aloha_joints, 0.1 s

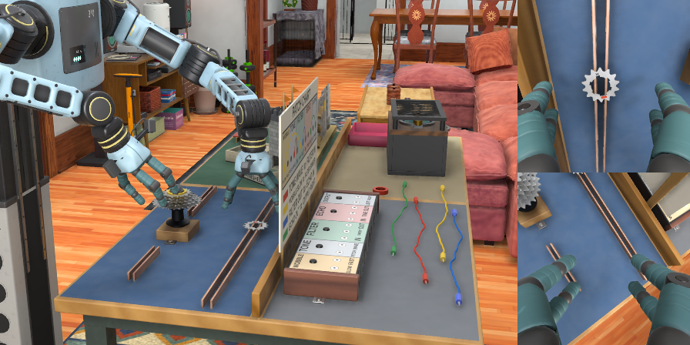R joints 49 94 -80 139 -121 37 -95, 374 -242 1009, 41 34 -85, 83 -54 18, 61, tips 19 -39 131, 19 39 131, -19 39 131, -19 -38 131. L joints 60 15 -82 68 -117 79 -126, 504 57 895, 0 0 -100, -100 0 0, 112, tips 18 66 131, 19 -66 131, -19 -66 131, -19 66 131. Torso joints 826. Base. Camera 899 -1581 1482, -22 93 -29, 97 23 -1
[1.039, 0.265, -1.427, 1.193, -2.049, 1.385, -2.205, 1.00, 0.018, 0.066, 0.131, 0.019, -0.066, 0.131, -0.019, -0.066, 0.131, -0.019, 0.066, 0.131, 0.863, 1.638, -1.399, 2.423, -2.113, 0.641, -1.657, 0.55, 0.019, -0.039, 0.131, 0.019, 0.039, 0.131, -0.019, 0.039, 0.131, -0.019, -0.038, 0.131, 0.826, 0.000, 0.000, 0.000]

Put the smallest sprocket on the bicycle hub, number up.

[1.021, 0.237, -1.437, 1.123, -2.057, 1.344, -2.234, 0.82, 0.018, 0.054, 0.132, 0.019, -0.054, 0.131, -0.019, -0.055, 0.131, -0.019, 0.054, 0.131, 0.863, 1.637, -1.399, 2.422, -2.112, 0.642, -1.657, 0.55, 0.019, -0.039, 0.131, 0.019, 0.039, 0.131, -0.019, 0.038, 0.131, -0.019, -0.039, 0.131, 0.826, 0.000, 0.000, 0.000]
